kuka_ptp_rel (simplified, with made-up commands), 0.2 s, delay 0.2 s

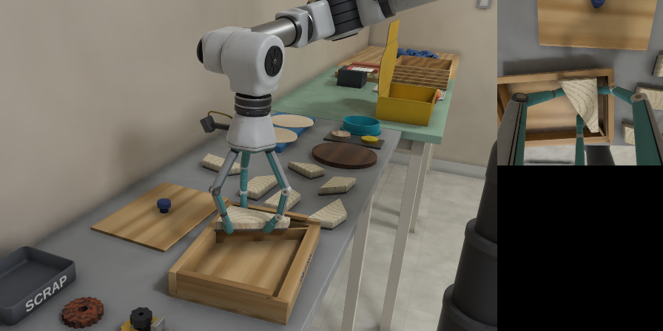R joints 70 9 -92 87 -110 83 16, 416 124 47, 0 0 -100, -45 -89 0, 66, tips 0 -38 199, 38 21 199, -32 18 200. Torso joints 483. Base. Camera 97 818 463, 39 -84 -37, -90 -43 4

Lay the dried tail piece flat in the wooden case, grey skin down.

PTP_REL {A1 -0.05, A2 -0.01, A3 -0.05, A4 -0.06, A5 -0.04, A6 -0.07, A7 -0.03}
GRIP(51.1)
